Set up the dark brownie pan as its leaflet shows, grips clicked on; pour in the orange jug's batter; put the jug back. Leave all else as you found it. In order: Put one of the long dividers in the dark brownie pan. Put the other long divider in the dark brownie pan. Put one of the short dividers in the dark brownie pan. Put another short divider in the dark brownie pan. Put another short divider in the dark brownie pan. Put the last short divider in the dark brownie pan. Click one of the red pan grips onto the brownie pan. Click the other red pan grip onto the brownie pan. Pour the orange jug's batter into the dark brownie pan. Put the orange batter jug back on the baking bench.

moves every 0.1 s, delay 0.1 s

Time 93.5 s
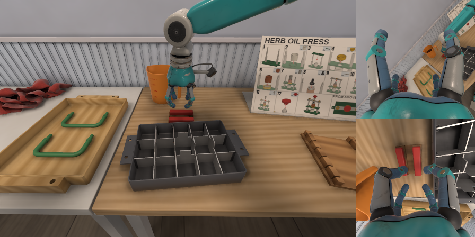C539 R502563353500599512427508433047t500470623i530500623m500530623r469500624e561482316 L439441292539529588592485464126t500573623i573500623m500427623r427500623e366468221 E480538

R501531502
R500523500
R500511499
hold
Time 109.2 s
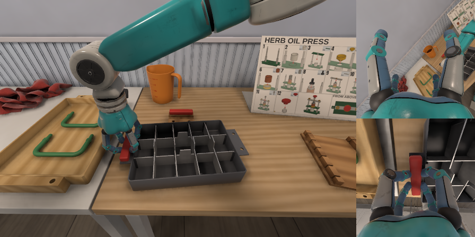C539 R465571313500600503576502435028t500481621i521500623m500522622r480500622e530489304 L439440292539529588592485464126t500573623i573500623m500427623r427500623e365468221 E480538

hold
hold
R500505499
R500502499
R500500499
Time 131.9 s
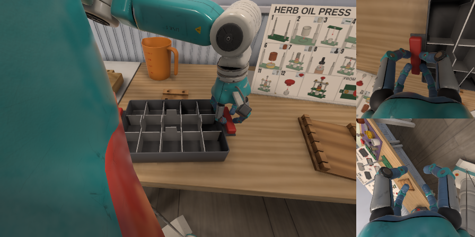C547 R616518180543582539410541514047t500470624i530500624m500530623r470500623e571440099 L535567316519598503431515429026t500518622i521500622m500480623r479500622e459507346 E558546

hold
L499505500
L499503500
L499501500
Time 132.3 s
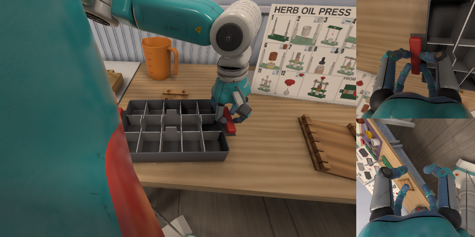C547 R616518180542582538410541514047t500470624i530500624m500530623r470500623e571440099 L535566316519598502431515429026t500519622i521500622m500480623r479500623e459507345 E558546

L499499500
L499498500
hold
L499497500
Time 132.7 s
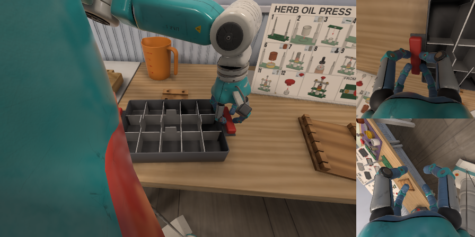C547 R616518180542582538410541513047t500470624i530500624m500530623r470500623e571440099 L534566316519598502431515429026t500519622i521500622m500480623r479500623e458507345 E558546

hold
hold
L499498500t500475483i464500473m500537471r537500472
L499499500t500488493i479500488m500522487r522500487
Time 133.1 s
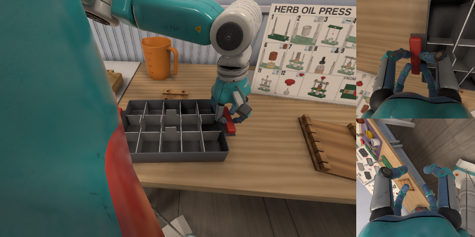C547 R616518180542582538410541513047t500470624i530500624m500530623r470500623e571440099 L534566316519598502431515429026t500519622i521500622m500480623r479500623e458507345 E558546

Lt500505500i500500499m500499498r500500498
Lt500511502i509500501m500490501r491500501
Lt500512502i511500501m500489501r489500501
L499497500t500510501i511500501m500488501r490500501
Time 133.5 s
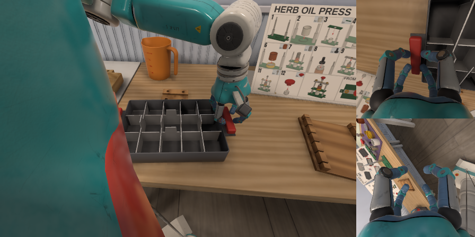C547 R616518180543582538410541514047t500470624i530500624m500530623r470500623e571440099 L534566316519598502431515429041t500528623i527500623m500473623r473500623e458507345 E558546

L500486500t500503500i506500501m500495500r496500500
L499473502500499500500i501500500m500499500
L494466513499496501500t500498500i499500500m500502500r501500500
L487465526499493501500i498500500
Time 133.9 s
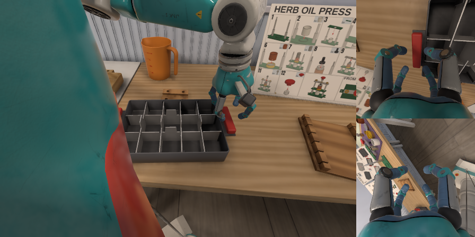C547 R616518180542582538410541514047t500470624i530500624m500530623r470500623e571440099 L533557318518598502433514427049t500531623i532500623m500469623r469500623e458502348 E558546

L480474539498490502500m500501500e473476512
L475486547497488502500e466477509
L474490550497487502500e466476507
L474489549498486503500e471476505
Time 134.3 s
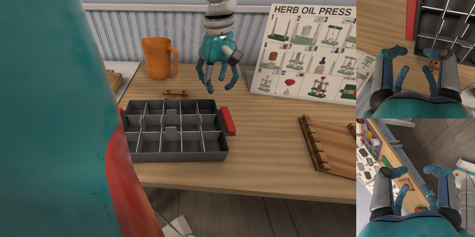C547 R616518180542582538410541513047t500470624i530500624m500530623r470500623e571440099 L524550337515599502446510416047t500530623i530500623m500470623r470500623e445491353 E558546

L474487549498486503500
L473486549498486503500
L473485548499486502500
L472485547499486502500
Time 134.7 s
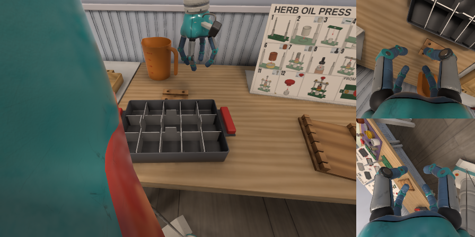C547 R616518180542582538410541514047t500470624i530500624m500530623r470500623e571440099 L512544358511599501464505407047t500530623i530500623m500470623r470500623e434481354 E558546

L471485547498486503500
L470485546498485503500
L469485545499484503500
L467487545499484503500
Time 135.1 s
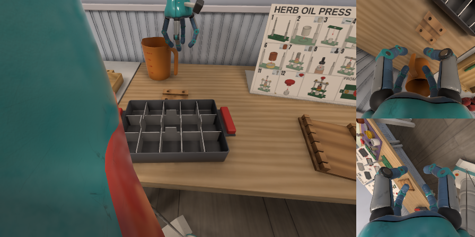C547 R616518180542582538410541513047t500470624i530500624m500530623r470500623e571440099 L499538378507600500486501401047t500530623i530500623m500470623r470500623e428472353 E558546

L466488544499484503500
L465490543499484503500
L464494540500484504500
L466500536500485504500
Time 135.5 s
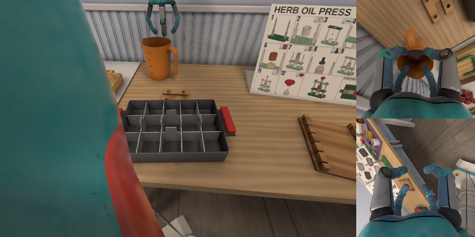C547 R616518180542582538410541513047t500470624i530500624m500530623r470500623e571440099 L484535396502600500510499400047t500530623i530500623m500470623r470500623e426468353 E558546

L477509524500490502500
L488516511500495501500
L496512503
hold
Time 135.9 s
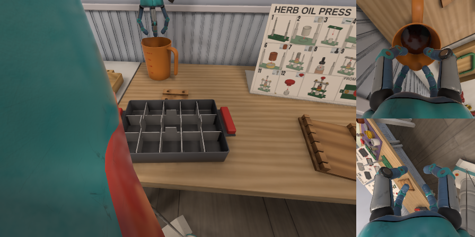C547 R616518180543582538410541513047t500470624i530500624m500530623r470500623e571440099 L478540403500600499520499402047t500530623i530500623m500470623r470500623e427471353 E558546

hold
hold
Lt500504501i504500501m500496501r496500501
Lt500524503i524500503m500476503r476500503
Lt500552495i552500495m500448495r448500495
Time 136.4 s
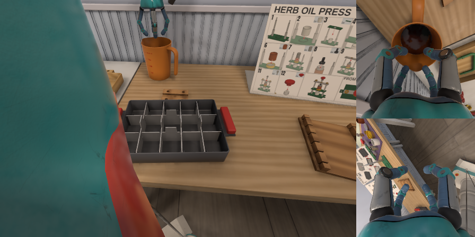C547 R616518180543582538410541514047t500470624i530500624m500530623r470500623e571440099 L478540403500600500519500402052t500533624i532500624m500468624r467500624e427471353 E558546

Lt500562481i565500479m500435479r436500479
L499499500t500549474i552500472m500448472r448500472
Lt500526478
hold
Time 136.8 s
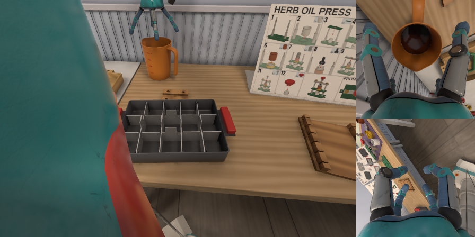C547 R616518180543582538410541514047t500470624i530500624m500530623r470500623e571440099 L478540403500600500519500402126t500599606i598500606m500401606r402500606e427471353 E558546

Li505500494
hold
hold
Lt500506494
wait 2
L500507498
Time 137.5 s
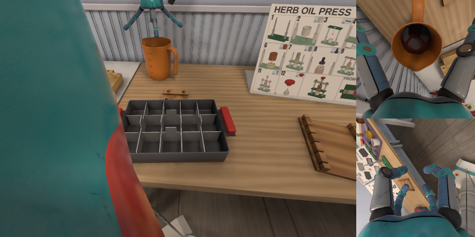C547 R616518180543582538410541514047t500470624i530500624m500530623r470500623e571440099 L478540403500600500519500402126t500604601i603500601m500398603r397500601e427471353 E558546

L501515496
L501520496500499500500
L500521497
L499519498
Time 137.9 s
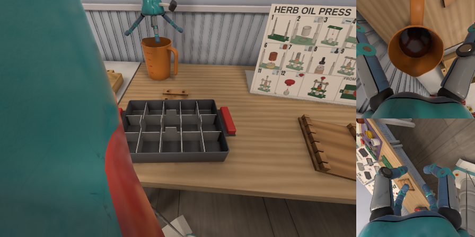C547 R616518180543582538410541513047t500470624i530500624m500530623r470500623e571440099 L478547402500600500520500402126t500604600i603500601m500398603r397500601e428475353 E558546

L499514499
L500507500
hold
hold
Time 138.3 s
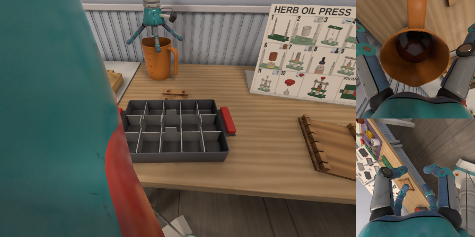C547 R616518180543582538410541513047t500470624i530500624m500530623r470500623e571440099 L478552402500600500520500402126t500604600i603500601m500398603r397500601e429478353 E558546

L499498500
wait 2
Lt500499501i501500499m500498498r500500499
Lt500492508i494500507m500505505r507500507
Lt500481518i482500516m500517515r518500516
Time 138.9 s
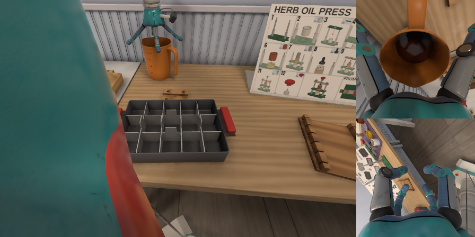C547 R616518180543582538410541514047t500470624i530500624m500530623r470500623e571440099 L478552402500600500520500402126t500604600i603500601m500398602r398500602e429477353 E558546

Lt500474519i473500520m500526519r525500518
Lt500478514i475500516m500525516r522500514
Lt500486507r513500507
Lr505500501
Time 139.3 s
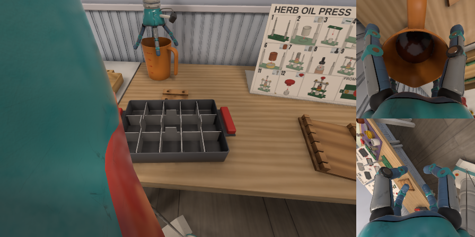C547 R616518180543582538410541514047t500470624i530500624m500530623r470500623e571440099 L478552402500600500520500402126t500577622i577500621m500423621r425500623e429477353 E558546

Lr502500499
Li497500501m500501500r502500498
Lt500495500m500505500r500500498
Lt500499500r498500499
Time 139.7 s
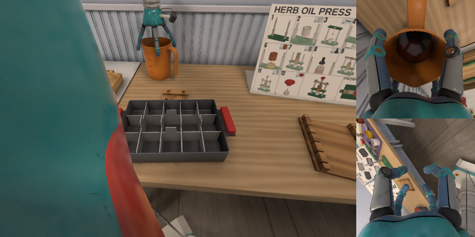C547 R616518180543582538410541514047t500470624i530500624m500530623r470500623e571440099 L478552402500600500520500402126t500573623i574500622m500428623r430500625e429477353 E558546

Lm500504500
Lm500504499
Lm500504500
Lm500504500
Lm500505500
hold
Lm500501500
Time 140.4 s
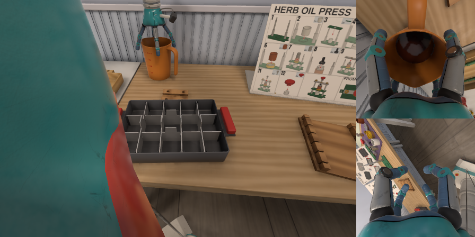C547 R616518180543582538410541514047t500470624i530500624m500530623r470500623e571440099 L478552402500600500520500402121t500573623i573500623m500438623r428500623e429477353 E558546

Lt500485504i477500506m500520502r521500505
Lt500469505i454500504m500541497r545500504
Lt500457502i438500497m500557488r561500496
Lm500558486r553500495
Lm500558485r550500495
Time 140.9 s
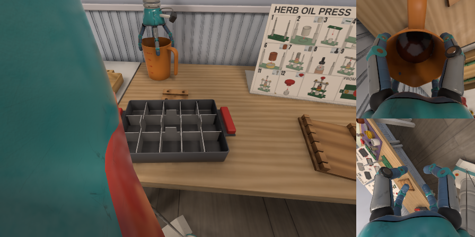C547 R616518180543582538410541514047t500470624i530500624m500530623r470500623e571440099 L478552402500600500520500402112t500565624i565500624m500440624r440500626e429477353 E558546

hold
Li444499496m501557487r550499495
Li444499496r549499495
L500493500i444499496r549499495
L500481500i444499496m501558486r549498495
L501466501i444498496m501556487r549498495
L501453500i444498496m501556487r549498495
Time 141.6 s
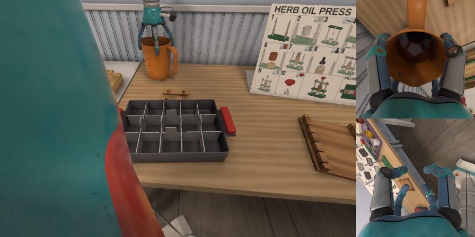C548 R616518180542582538410541513047t500470624i530500624m500530623r470500623e571440099 L478548401500600499520500402112t500566624i565500624m500440624r440500626e428474352 E558546

L504450491500501499500i444498496m501556487r549498495
L508454479500503500500i444498496m502557487r549497495
L513468465500504500500i444497496m502557487r549497495
L517484455500505500500i444497496m502557487r549497495
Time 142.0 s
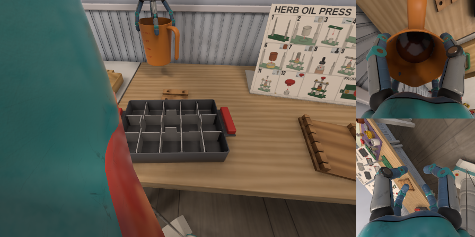C548 R616518180543582538410541513047t500470624i530500624m500530623r470500623e571440099 L481530396500600500518500402112t500566624i565500624m500440624r440500626e423462351 E558546

L519495449499506499500i444497496m502557487r549497495
L519498448498507499500i444497496m502557487r549496495
L519498449498506499500i444496496m502557487r549496495
L520498449498506498500i445496496m502557487r549496495
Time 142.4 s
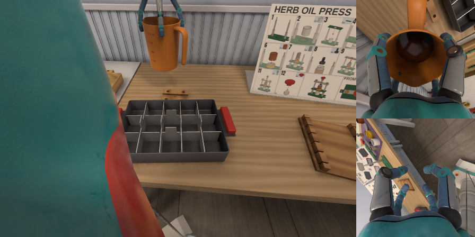C548 R616518180543582538410541513047t500470624i530500624m500530623r470500623e571440099 L488529377500600499510499400112t500566624i565500624m500440624r440500626e422460351 E558546

L520498449497506497500i445496496m503557487r549496495
L520498448496506497500i445496496m503557487r549495495
L519498449495506497500i444496496m503557487r549495495
L519499449494506496500i444495496m503557487r549495495
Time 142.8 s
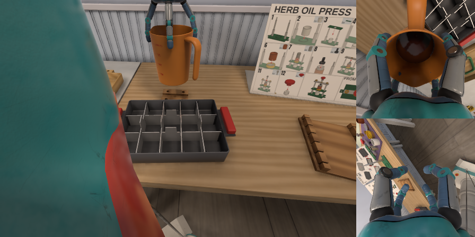C548 R616518180543582538410541513047t500470624i530500624m500530623r470500623e571440099 L497530353503600495500495400112t500566624i565500624m500440624r440500626e425464352 E558546

L519499449493506495500i444495496m503557487r549495495
L519499449491507494500i444495496m503557487r549495495
L519498449490506493500i444495496m503557487r548495496
L519498449489506491500t501463502i444495496m503557487r548495496
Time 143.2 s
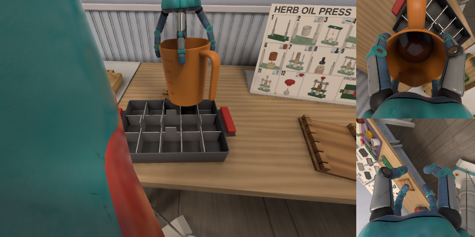C548 R616518180543582538410541513047t500470624i530500624m500530623r470500623e571440099 L506531331509598484490485402112t500566624i565500624m500440624r440500626e430474354 E558546

L518499450488506490500i444495496m503557487r548494496
L518499451486506489500i444495496m503557487r548494496
L517499454485505489500i444495496m503557487r548494496
L515499458486504489500t501463502i444494496m503557487r548494496
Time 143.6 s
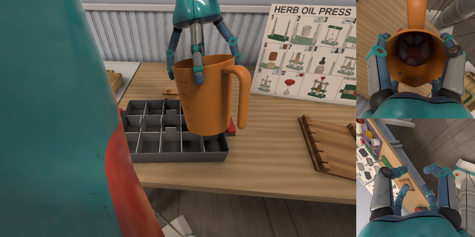C548 R616518180543582538410541513047t500470624i530500624m500530623r470500623e571440099 L514532309521591465478470407112t500566624i565500624m500440624r440500626e435486353 E558546

L512499466488503490500t501463502i444494496m503557487r548494496
L509498475490503492500t501463502i444494496m503557487r548494496e501521493
L505497485494502495500t501464502i444494496m503558487r548494496
Lt501464502i444494496m504558487r547494496
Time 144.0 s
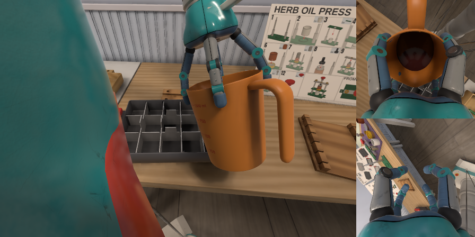C547 R616518180542582538410541513047t500470624i530500624m500530623r470500623e571440099 L519532296529582451469459414112t500566624i565500624m500440624r440500626e437494350 E558546

Lt501464502i444494496m504558487r547493496
L499497500498500499500t501464502i444494496m504558487r547493496
Lt501464502i445494496m504558487r547493496
Lt501464502i445493496m504558487r547493496
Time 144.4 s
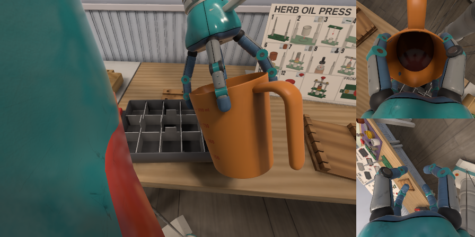C548 R616518180543582538410541513047t500470624i530500624m500530623r470500623e571440099 L520532295530581450469459414112t500566624i565500624m500440624r440500626e437494350 E558546

L499498501495500497500t501464502i445493496m504558487r547493496
L497502503489500493500t501464502i445493496m504558487r547493497
L495506505484500490500t501465502i445493496m504558487r547493497
L495508506483500490500t501465502i445493496m504558487r546492497
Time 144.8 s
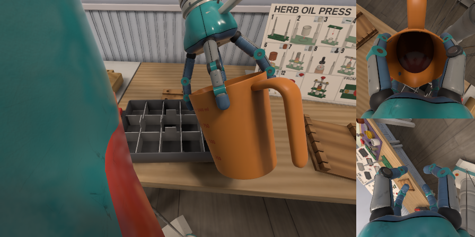C547 R616518180542582538410540514047t500470624i530500624m500530623r470500623e571440099 L519533296533576444467454418112t500566624i565500624m500440624r440500626e432495349 E558546

L495509507483500490500t501465502i445493496m504558487r546492497
L495511507483500490500t501465502i445493496m504558487r546492497
L497509508486499491500t501465502i445493496m504558487r546492497
L501505509491499494500t500459498i441500492m500558485r554500490
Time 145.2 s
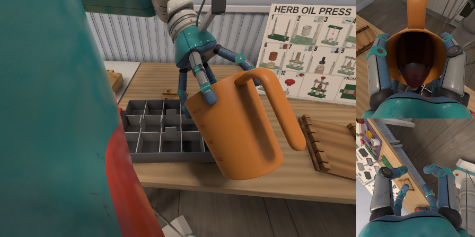C548 R616518180542582538410541513047t500470624i530500624m500530623r470500623e571440099 L518539299543553427459440432112t500566624i565500624m500440624r440500626e421503340 E558546

L504501510494500496500
L503500510495500497500
L500500511496500497500t500460498i441500491m500559484r554500489
L497501511496500497500
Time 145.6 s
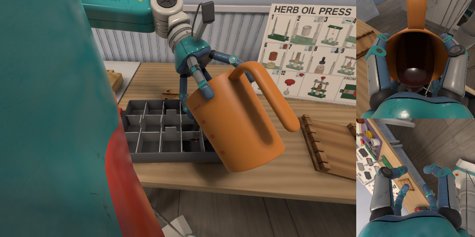C548 R616518180542582538410541513047t500470624i530500624m500530623r470500623e571440099 L519540303546545424456437436111t500564623i565500624m500440624r441500625e422506339 E558546

L494501510495500497500
L492501510495500497500t500459498i441500490m500559483r554500489
L490501510496500497500
L488502509496500498500
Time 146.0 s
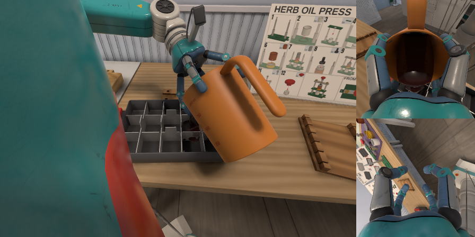C547 R616518180542582538410541513047t500470624i530500624m500530623r470500623e571440099 L517541308547540421454435439111t500564623i564500623m500440623r441500625e420508337 E558546

L485502508495500498500
L484501507495500497500t500459497m500560482r555500488
L482502507496500497500
L481501506496500497500
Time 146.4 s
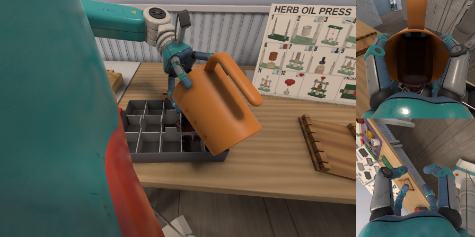C547 R616518180542582538410541513047t500470624i530500624m500530623r470500623e571440099 L511543311549534420452434443110t500564622i564500623m500440623r441500625e416508334 E558546

L479500505495500498500
L479499503495500498500t500458497i440500489
L478498502496500497500
L478497501496501497500
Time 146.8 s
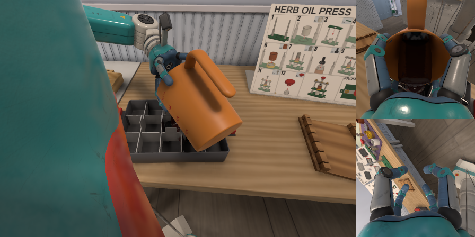C547 R616518180543582538410541513047t500470624i530500624m500530623r470500623e571440099 L502544314550528418450432446110t500564622i564500623m500440623r441500625e410507331 E558546

L479497500496500497500
L480497499495500497500
L480497498495500497500e488494494
L481498497495500498500e489494494
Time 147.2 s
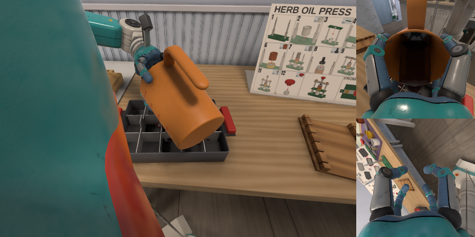C547 R616518180543582538410541513047t500470624i530500624m500530623r470500623e571440099 L493543314550522416447431450110t500564622i564500623m500440623r441500625e404505328 E558546

L482498495496500498500e490498492
L484497494496500497500
L486497494495500497500
L488498494495501497500
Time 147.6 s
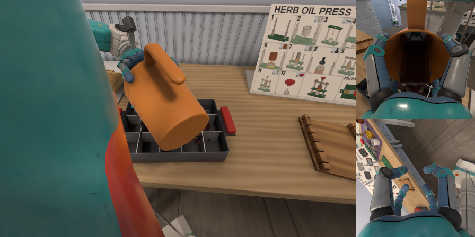C547 R616518180542582538410541513047t500470624i530500624m500530623r470500623e571440099 L486542312551516415445430454110t500564622i564500623m500440623r441500625e400504324 E558546

L491498493495500497500
L493498493495500497500
L495498492495500497500
L498498492496500498500
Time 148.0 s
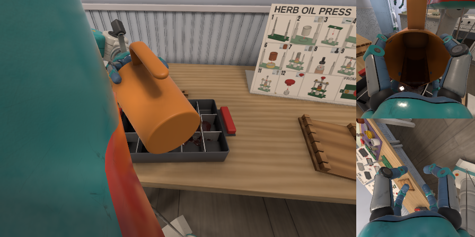C547 R616518180543582538410541514047t500470624i530500624m500530623r470500623e571440099 L482542309551508415442430459110t500564622i564500623m500440623r441500625e398505321 E558546

L501498493496500498500
L503498493496500497500
L506499493495500497500
L508499494495501497500
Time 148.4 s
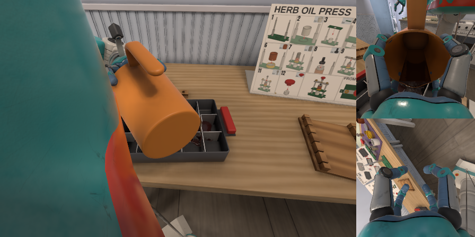C547 R616518180543582538410541514047t500470624i530500624m500530623r470500623e571440099 L483542306552501414440430463110t500564622i564500623m500440623r441500625e399508319 E558546

L507498496496500498500
L503498498498500499500
hold
hold
